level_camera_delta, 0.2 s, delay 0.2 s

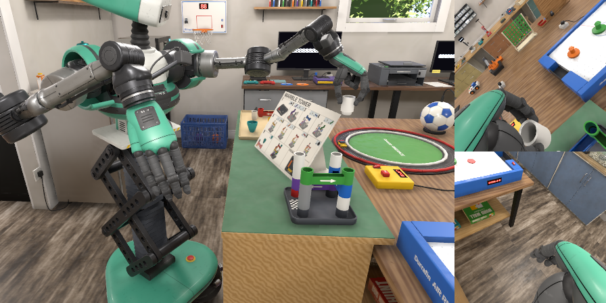R -102 265 547, 14 94 31, 38 24 -89, 96, tips 15 -12 123, 21 106 124, 4 106 125, -13 107 122, -28 104 102. L 354 219 914, 1 100 0, -98 1 22, 27, tips 15 -25 124, 24 -66 126, 6 -67 125, -10 -43 56, -22 -42 51. Base. Camera 1338, 0 38 92, 100 0 0

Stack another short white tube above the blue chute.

R500500500 L499559519499485500485t504469489i497518494m500515494r500500500l501501501
